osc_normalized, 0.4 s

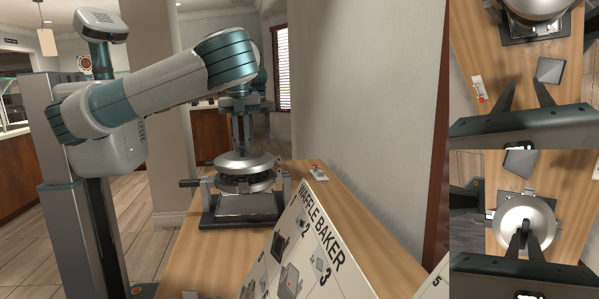R 485 -23 990, 0 0 -100, 100 -2 0, 18. L 556 220 949, 0 0 -100, -100 2 0, 50. Base. Camera 500 -920 1217, -8 97 -25, 99 6 -9

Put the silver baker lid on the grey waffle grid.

[0.000, 0.005, -0.036, -0.001, 0.001, -0.007, 1.00, 0.000, 0.000, 0.000, 0.000, 0.000, 0.000, 0.22, 0.000, 0.000, 0.000]
